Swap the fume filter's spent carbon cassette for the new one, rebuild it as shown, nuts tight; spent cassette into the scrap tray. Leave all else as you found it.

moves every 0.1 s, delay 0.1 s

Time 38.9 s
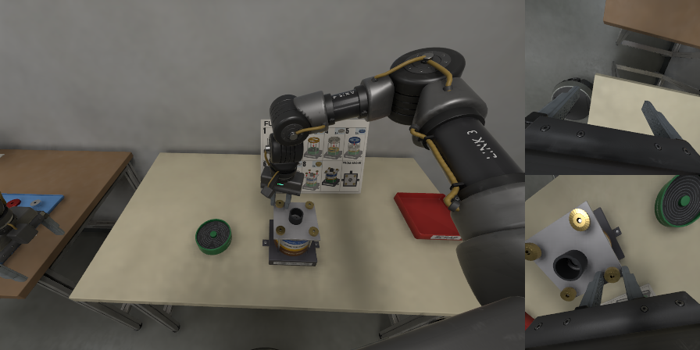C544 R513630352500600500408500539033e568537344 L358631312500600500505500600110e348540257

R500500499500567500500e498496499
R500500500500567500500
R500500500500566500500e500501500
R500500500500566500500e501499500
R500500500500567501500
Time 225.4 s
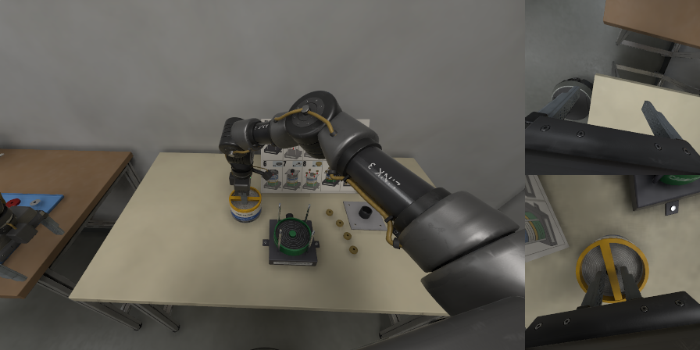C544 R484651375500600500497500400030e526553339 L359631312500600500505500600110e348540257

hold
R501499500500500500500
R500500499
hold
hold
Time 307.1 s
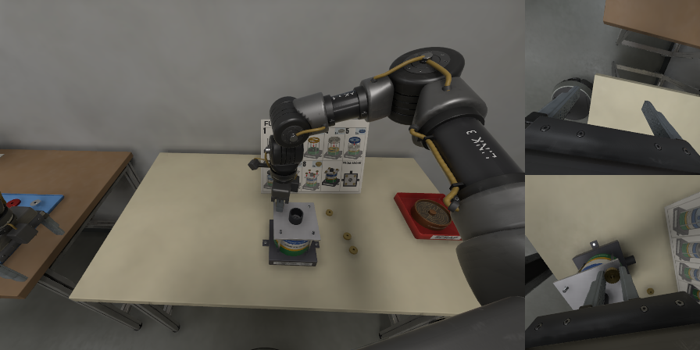C544 R513631351500600500527500596025e568537344 L359631312500600500505500600110e348540257

R500500500500567500500e498496499
R500500500500563500500
R500499500500542500500
R500499500500520500500
hold
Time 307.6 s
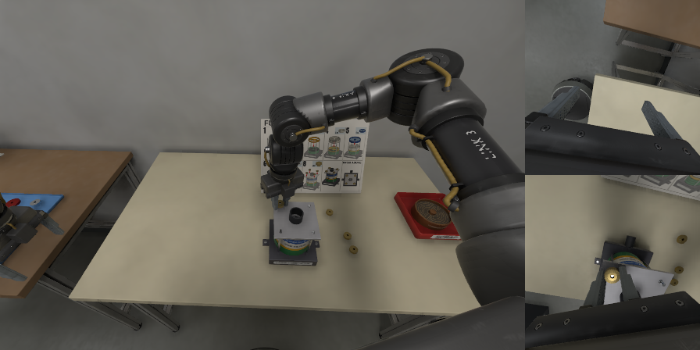C544 R513630351500600500593500537025e568537344 L359630312500600500505500600110e349540257

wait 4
R501499500
hold
hold
R501499500500499500514
hold
hold
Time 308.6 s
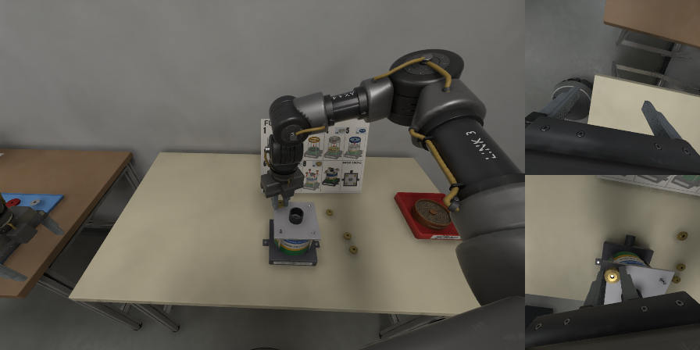C544 R513630351500600500594500535024e569538344 L359630312500600500505500600110e349540257

hold
hold
hold
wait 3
R500489500
R502477500500497501500
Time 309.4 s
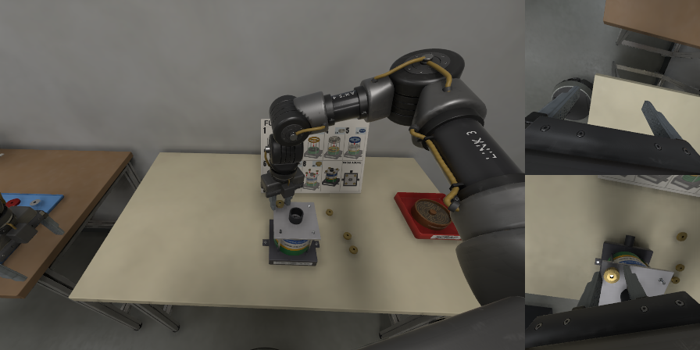C544 R513630351500600500593500536038e569537344 L359630312500600500505500600110e348540257

R514468499500481501500
R530468496500463500500e531472489
R547478495500450500500e543476486
R557490494500446500500
R561499494500445500500
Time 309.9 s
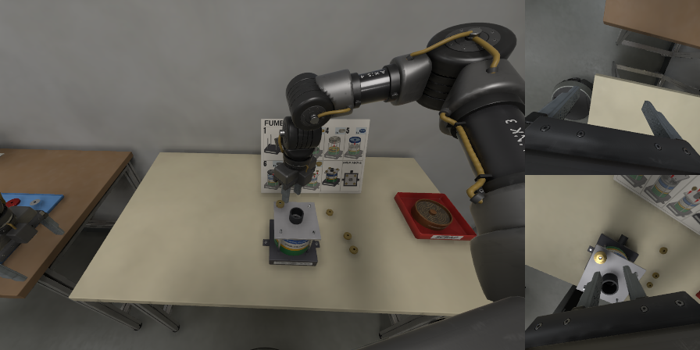C544 R523618350500600500571500571038e580527340 L359631312500600500505500600110e349540257

R562500494500444499500
R561501494500444499500e555499476
R559503494500445499500
R556513493500445500500
R551525494500445500500
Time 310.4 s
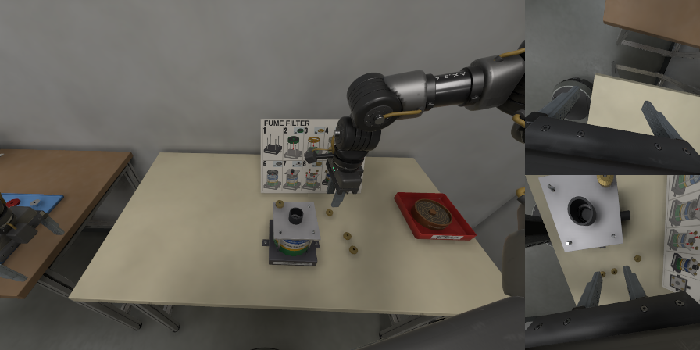C544 R552618347500600500486500599038e607527330 L359631312500600500505500600110e348540256

R541540496500444500500e530526486
R531550498500444499500e518527494
R521556498500444499500e510536500
R513558498501445500500e508544501
R508553499501451500500e504543502
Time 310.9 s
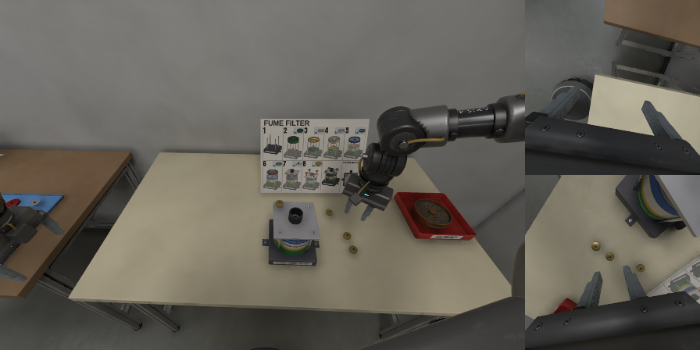C544 R571637345500600499412500547038e620540324 L358630312500600500505500600110e348540256

R505546500501458500500e498532504
R502534500501468500500
R500524500501478500500
R499514500501487500500
R499509500500493500500
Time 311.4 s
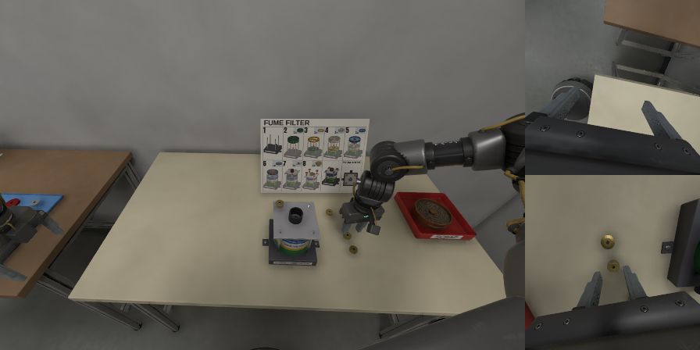C544 R574657345500600500401500484038e620554325 L358630312500600500505500600110e348540256

R500506499
R500505500
hold
hold
hold
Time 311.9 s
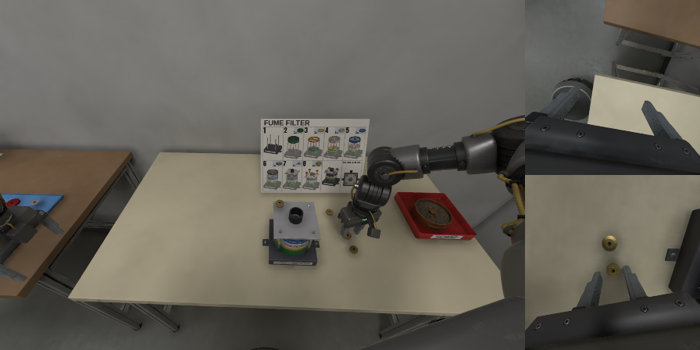C544 R574661345500600500402500478038e619556326 L358630312500600500505500600110e348540256

R500506501
R500512502
R500517501
R500516500
R500510500
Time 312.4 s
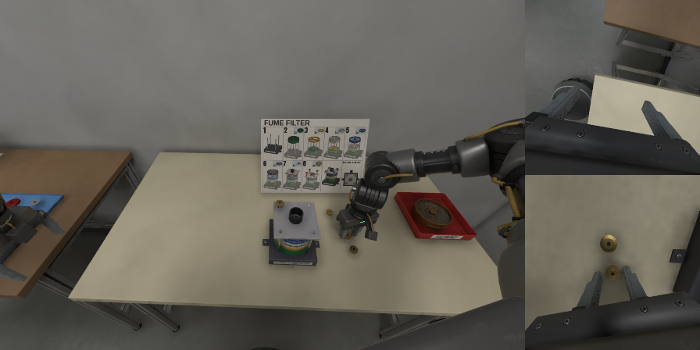C544 R573665345500600500402500478038e618558327 L359630312500600500505500600110e348540256

hold
hold
R500500499500500501477
R500500500
R500500500500500500500
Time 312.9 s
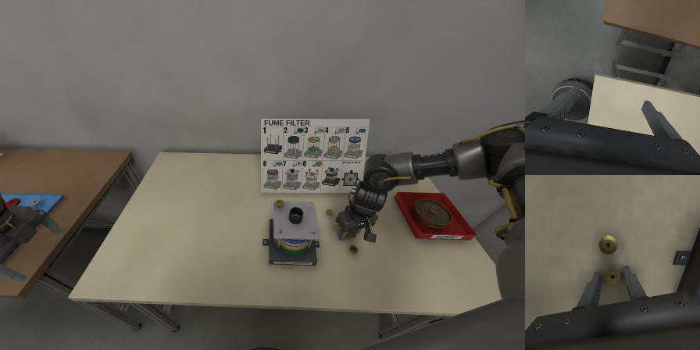C544 R574667346500600500402500478038e618560327 L359630312500600500505500600110e349540257

hold
hold
hold
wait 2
R500490500
R500479500500496500500
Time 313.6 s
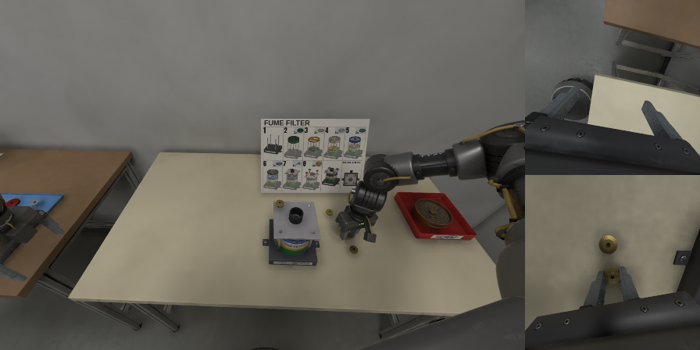C544 R573667346500600500402500478024e618560327 L358630312500600500505500600110e348540257

R499464500500479500500
R499453499500458500500e511478492
R497445498500444500500e509473492
R495443497500439500500e504468494
R491443496500437500500e500461496
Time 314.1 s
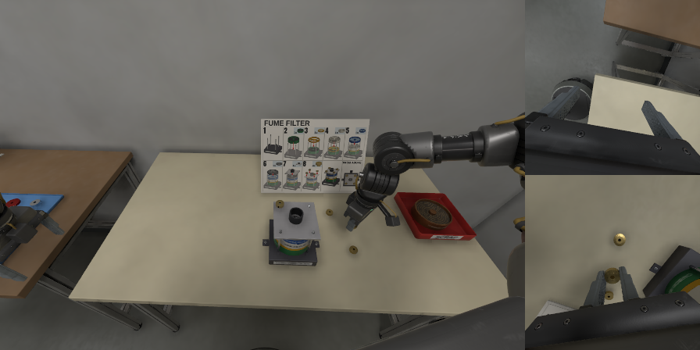C544 R573647345500600500429500429024e622551324 L359630312500600500505500600110e348540257

R487443494500437499500e495461498
R480446491500436499500e490463501
R473451488499436499500e484467505
R464463483499437499500e475471511
R455474479499438500500e466476517
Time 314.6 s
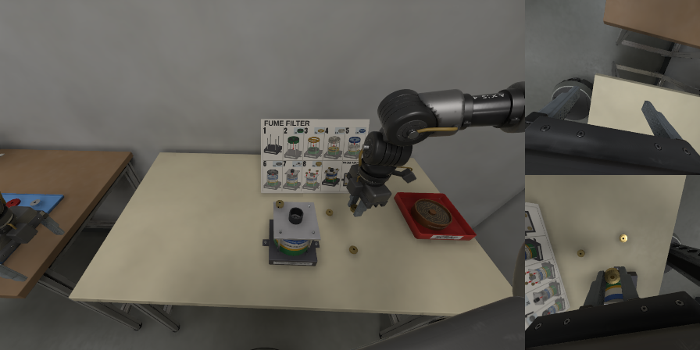C544 R564621341500600501528501404024e619533323 L358630312500600500505500600110e348540257

R449487477499437500500e457480522
R448496476499438500500
R452505478500443500500
R459510481500450501500
R473514487500461501500
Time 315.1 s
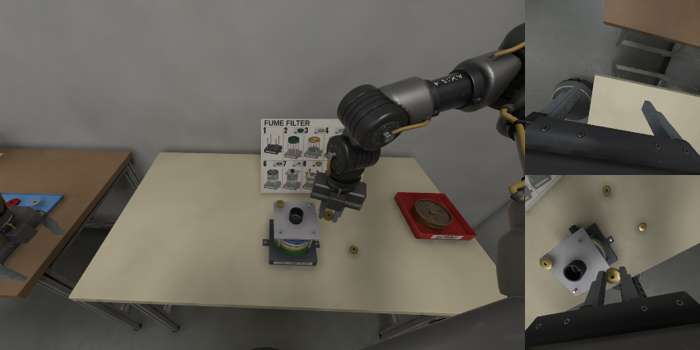C544 R541617330500600500596500473024e599525333 L359630312500600500505500600110e349540257

R486516492500473500500
R495513497500484500500
R499510499500492500500e495504503
R500507500
R500504500500499500500
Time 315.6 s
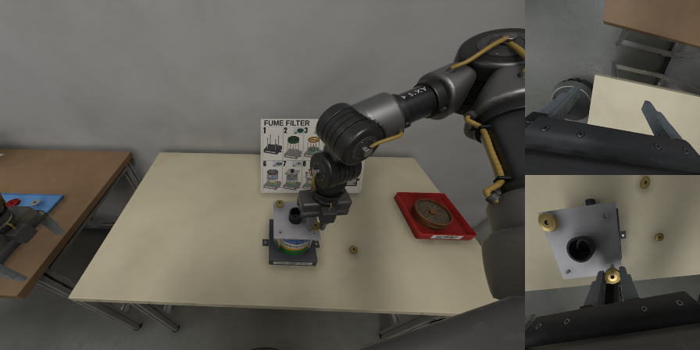C544 R535624327500600500600500508024e589530338 L358630312500600500505500600110e348540256

R500502500
hold
hold
hold
R500504500500501500500
R500509500
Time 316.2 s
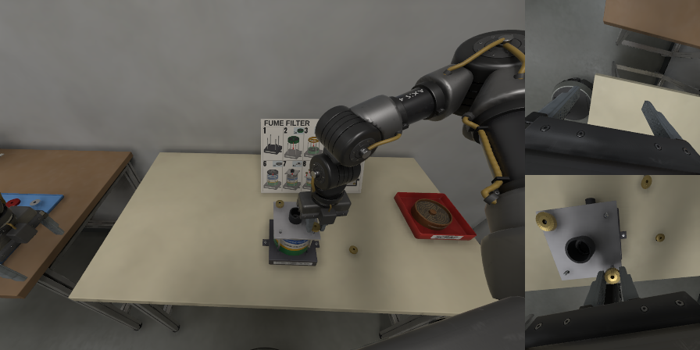C544 R535625328500600500600500509024e588530339 L358630312500600500505500600110e348540257

R501512500500501500500
R501511500
R501507500
hold
hold
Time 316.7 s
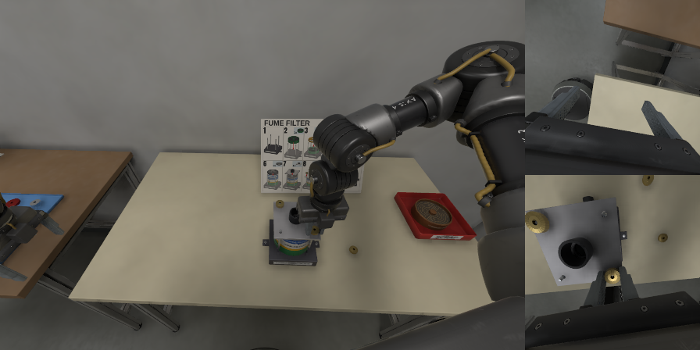C544 R535629328500600500600500508024e588534340 L359630312500600500505500600110e348540256

R500501500500525500500
R500501500500549500500
R500501500500564500500e501500501
R500501499500565501500
R501501499500566500500e500498500
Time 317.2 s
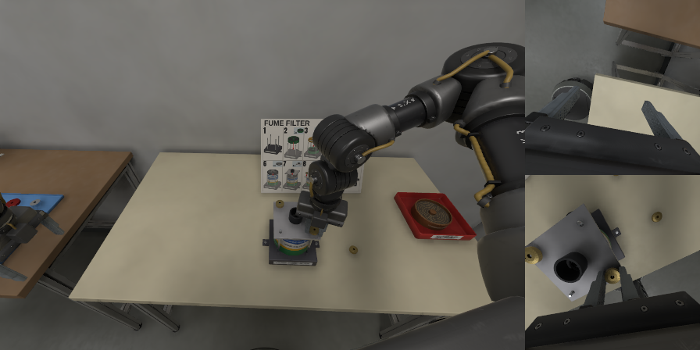C544 R535629328500600500591500458024e588534340 L359630312500600500505500600110e348540257

R501501499500565500500
R501501499500566500500
R501501499500566500500e500500500
R501501499500565500500
R501501499500565500500
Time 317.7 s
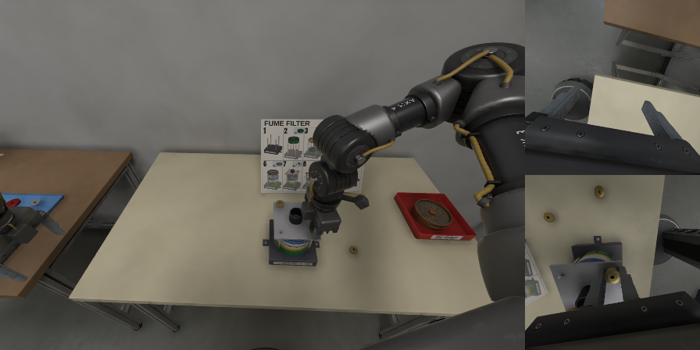C544 R535629328500600500503500400024e588534340 L359631312500600500505500600110e349540257

R501501499500565500500e500499500
R501501499500565500500
R501501499500566500500
R501501499500566500500e499499500
R501501499500566500500
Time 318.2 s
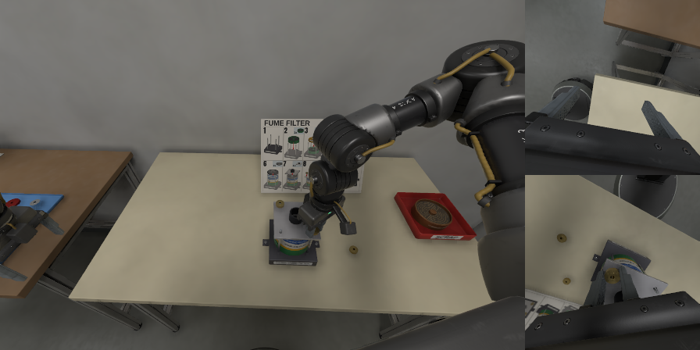C544 R535629328500600500412500452024e588534340 L359630312500600500505500600110e349540257

R501501499500565500500
R500501499500565500500e501500501
R500501499500565500500
R500501499500566500500
R500501499500566501500e502500500
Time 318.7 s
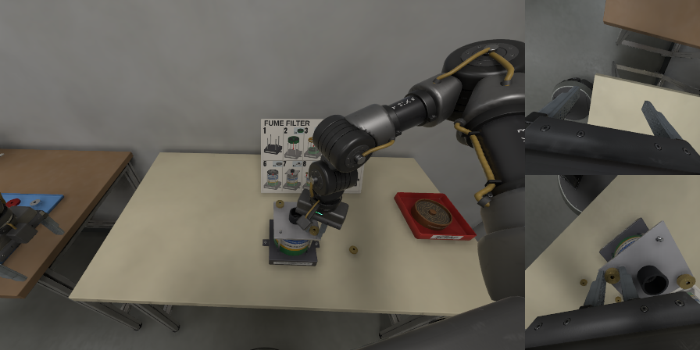C544 R535629328500600500417500556024e588533340 L359631312500600500505500600110e349540257

R500501499500565501500
R500501499500565501500
R500501499499565500500e500499500
R500501499499566500500
R500501499500565500500
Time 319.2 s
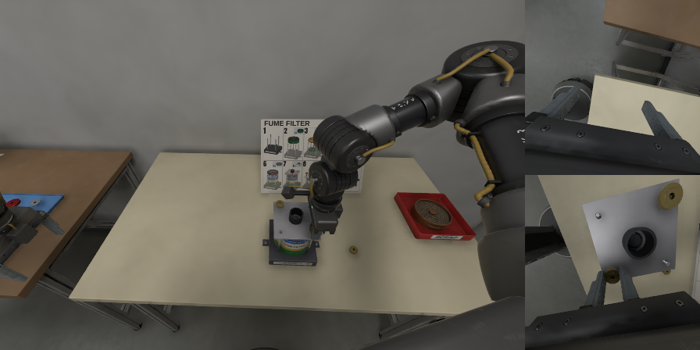C544 R535630328500600500513500599024e588533340 L359631312500600500505500600110e349540257

R500501499500562500500e500499500
R500501499500541500500
R500501499500519500500
hold
hold
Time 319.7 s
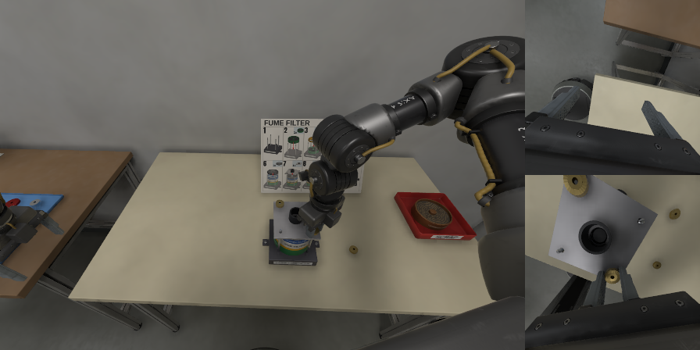C544 R535629328500600500580500560024e587532340 L359630312500600500505500600110e348540257

hold
R500501499499499501510
R500501499499495501509
R500501500500475500500
R500500500500452500500
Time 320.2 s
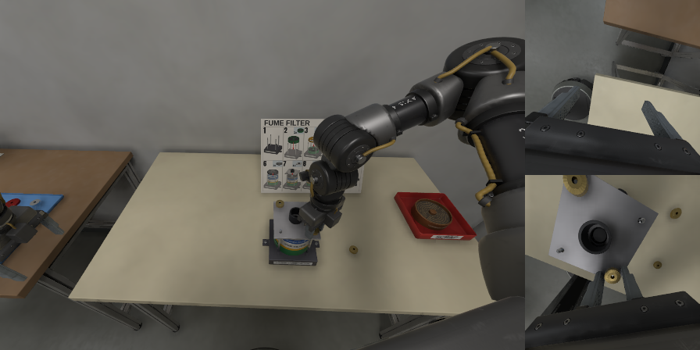C544 R535629328500600500578500563034e588533340 L359630312500600500505500600110e348540257

R500499501500438500500e500499500
R500499500500435500500
R500500500500435500500
R500500499500435500500e499499500
R500500500500434501500
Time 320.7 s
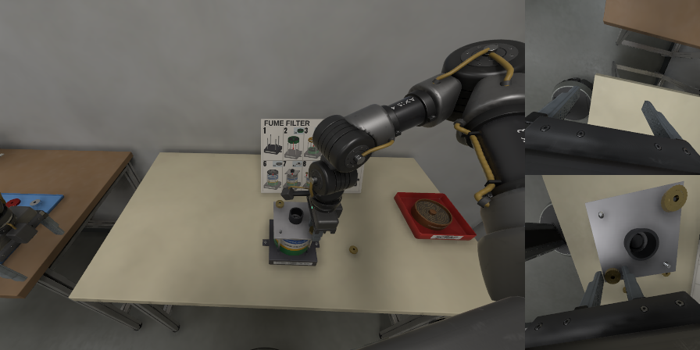C544 R535630328500600500487500599033e588533340 L359630312500600500505500600110e349540257

R500499500500434501500
R501500500500435500500
R500500500501435500500e499499501
R500500500501434500500
R500500500500434500500
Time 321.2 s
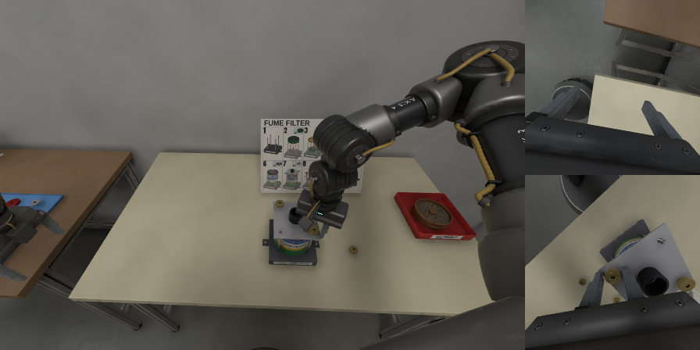C544 R535630328500600500406500533033e588534340 L358630312500600500505500600110e348540256

R500500500500434500500e500500500
R500500500500435501500
R500500500500435501500
R500500499500435500500e500499500
R500500500500435500500
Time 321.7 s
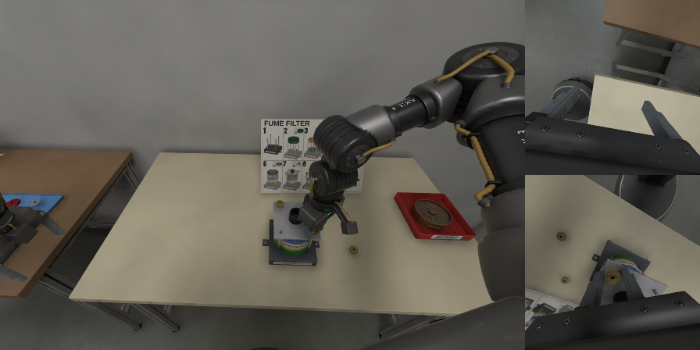C544 R535630328500600500428499431033e588534340 L359631312500600500505500600110e348540257

R500500500500434500500
R500499500500434501500e500500499
R501500499500435501500
R501500500501435500500
R500500500501435500500
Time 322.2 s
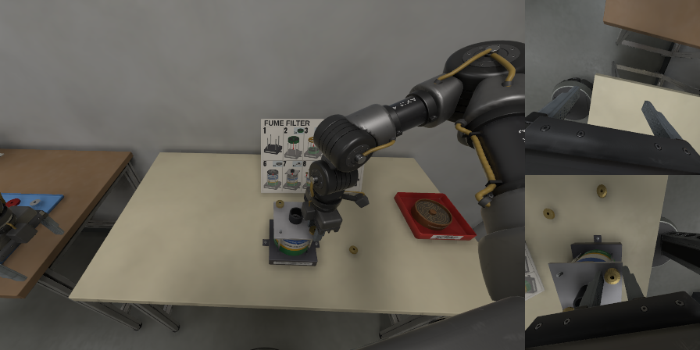C544 R535629328500600500529500404033e588534340 L359630312500600500505500600110e348540257

R499500500500434500500e500499501
R500500500500435500500
R500500500500435500500
R501500500500439500480e499500499
R501500500500459500500
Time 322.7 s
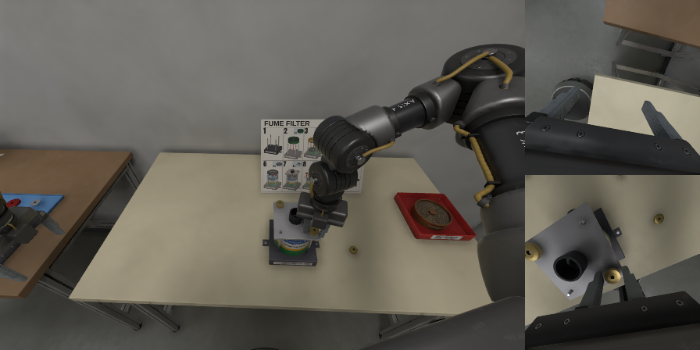C544 R535630328500600500598500482033e588535340 L359631312500600500505500600110e349540257

R500499500
hold
R500499499500504500500
R500499499500524500500
R500499499500547500500
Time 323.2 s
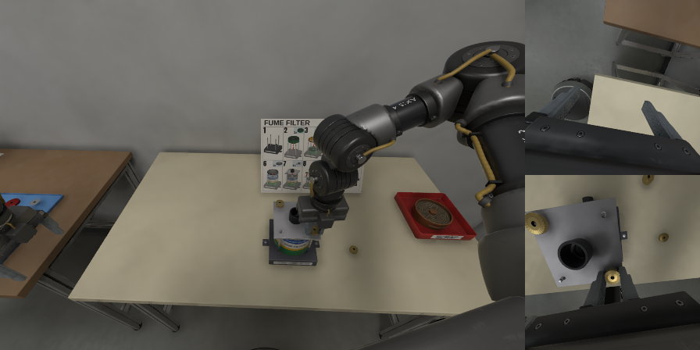C544 R535629328500600500600500504024e588534339 L359630312500600500505500600110e348540256

R500499499500562500500e500498500
R500499499500565500500
R500499499499566500500
R500499499499566500500e501499500
R500499499500565500500
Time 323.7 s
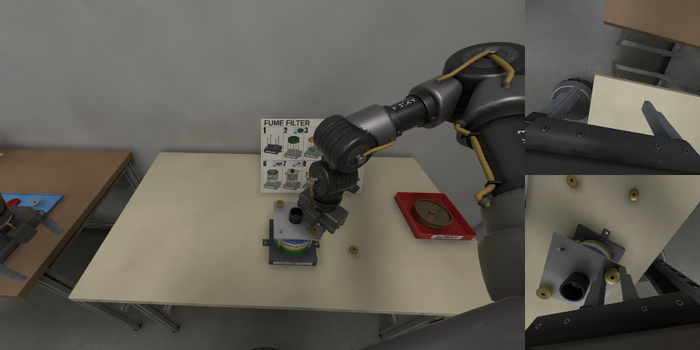C544 R535629328500600500555500416024e588534340 L359630312500600500505500600110e348540256

R500499499500565500500
R500499500499565500500e500498499
R500499500499565500500
R500499500500566500500
R500499500500565500500e500499500
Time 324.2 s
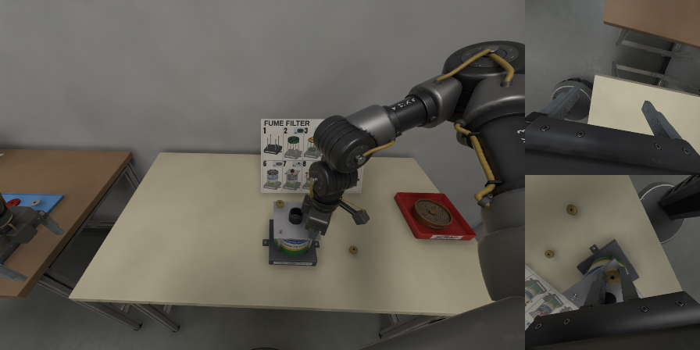C544 R535630328500600500451500413024e588534340 L359631312500600500505500600110e349540257

R500499500499565500500
R500499500499566500500
R500499500499565500500e500498499
R500499500500566500500
R500499500500565500500
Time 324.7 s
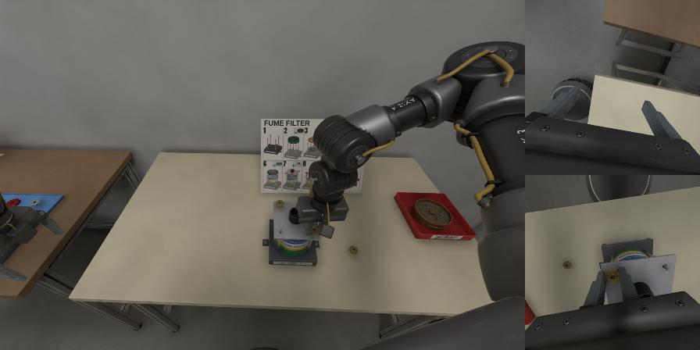C544 R535630328500600500400500505024e588534340 L358630312500600500505500600110e348540257

R501499500500565500500e499498499
R501499500500565500500
R501499500500566500500
R501499500500566500500e500499500
R501499500499566500500
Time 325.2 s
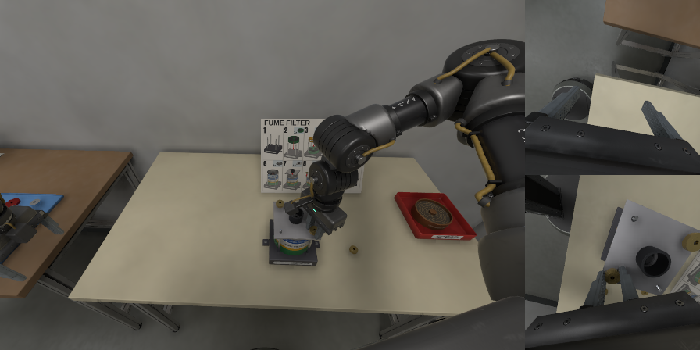C544 R535629328500600500459500591024e588533340 L359630312500600500505500600110e349540256

R501499500499566500500
R501499500499566500500e500498499
R501499500499566500500
R501499500499561500500
R501499499499541500500
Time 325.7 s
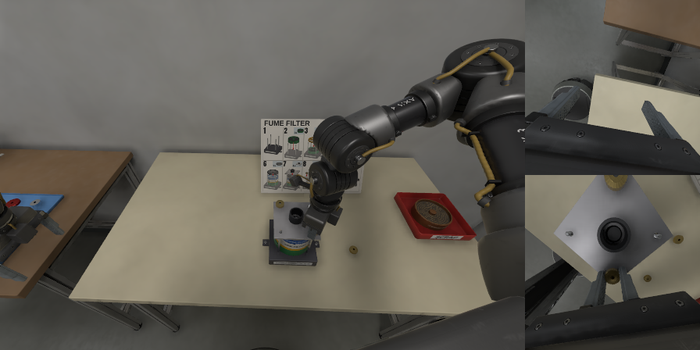C544 R535630328500600500562500578024e588533340 L359631312500600500505500600110e349540257

R501499499500518500500
hold
hold
hold
R501499499500500500510
R501499499499496500509
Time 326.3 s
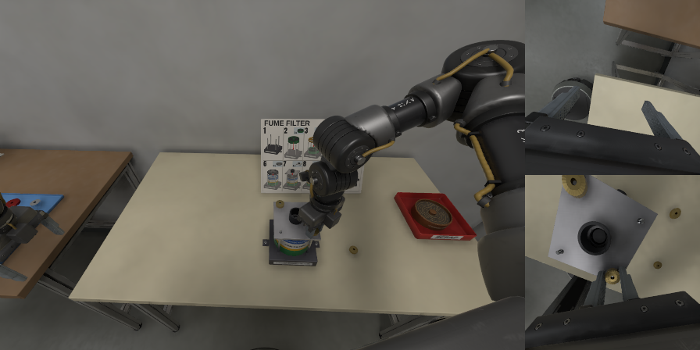C544 R535630328500600500580500559024e588533340 L359631312500600500505500600110e349540256

R501499499499475500500e500497499
R500500500500452500500
R500500500501438500500
R500500500500435500500e499499500
R500500500500435500500
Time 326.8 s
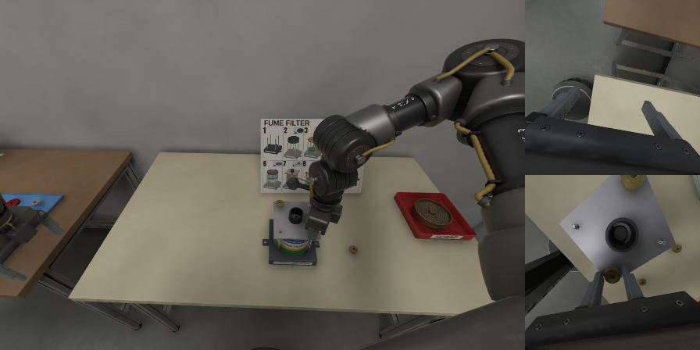C544 R535629328500600500530500595033e588533340 L359630312500600500505500600110e348540257

R500500500500434500500
R500500500500435500500
R500500500500435500500e501499501
R500500500500435501500
R500500500500435501500
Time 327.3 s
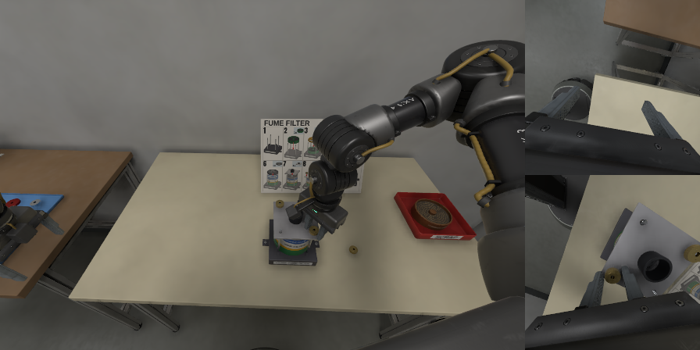C544 R535630328500600500429500570033e588534340 L359631312500600500505500600110e348540257

R500500500500435500500e500500500
R500500500501435500500
R500500500501435500500
R500499499500434500500e500498500
R500500499500434500500
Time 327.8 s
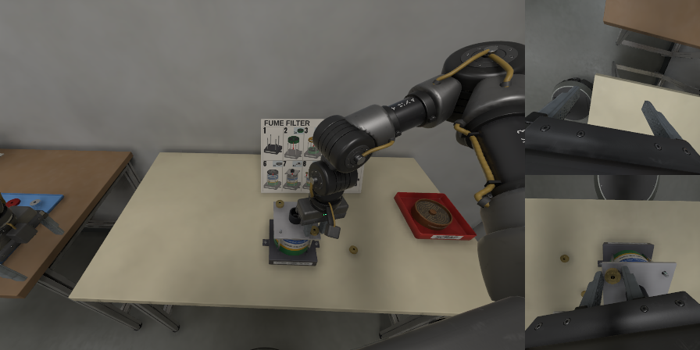C544 R535630328500600500405500469033e588534340 L359630312500600500505500600110e349540257

R500500500500435500500
R500500500500435501500e501501499
R500500500500435501500
R501500500500434500500
R500499500500434500500e499499500
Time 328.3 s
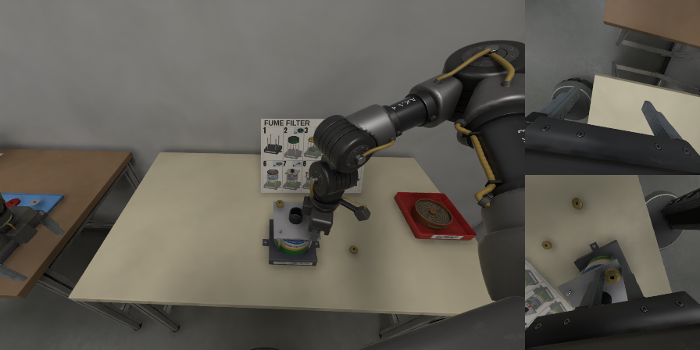C544 R535630328500600500485500401033e588534340 L359630312500600500505500600110e348540256

R500500500500434500500
R500500500500435500500
R500500500500435500500
R500500500500434500500e499498500
R501500500500434500500
